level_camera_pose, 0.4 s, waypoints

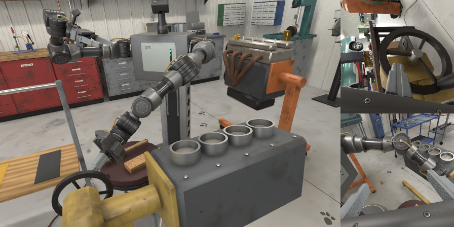R -293 114 928, 91 38 -17, -15 -10 -98, 110. L -263 436 496, -43 32 -84, 35 92 17, 0. Camera 1319, -2 44 90, 100 4 0
R427528482591538483485490402110 L434609374457532416535592517000

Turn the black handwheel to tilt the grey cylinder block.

R427528482591538482485490402110 L440613387460530413534593516000
